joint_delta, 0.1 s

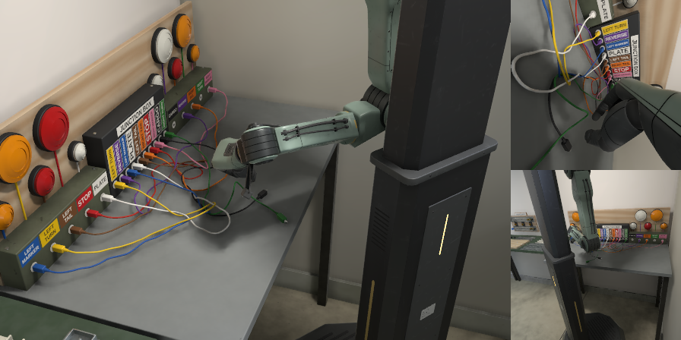R joints -86 -14 108 -52 -99 38, 272 223 79, 30 -56 -77, 89 46 1, 11, tips 20 35 149, 21 77 150, 7 53 90, -13 49 79. Torso joints 827. Base. Camera -790 863 880, 71 -45 -54, -54 -84 -1

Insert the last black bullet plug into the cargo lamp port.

R499477503506466545499t500501500i500500500m500500500r500500500 B500500500
